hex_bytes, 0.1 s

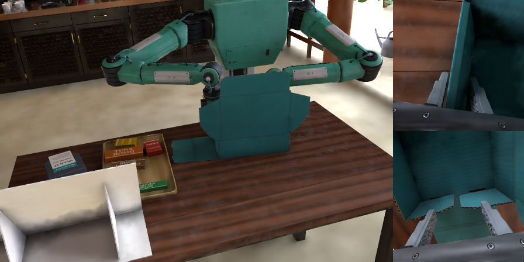R 23 661 1231, 1 100 -1, 8 -1 -100, 72. L 265 719 1267, 4 87 -50, -100 -1 -9, 33. Base. Camera 749, -3 48 88, 100 7 0

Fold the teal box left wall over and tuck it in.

8008008008008008005817FF7DC806800800800D19800800800
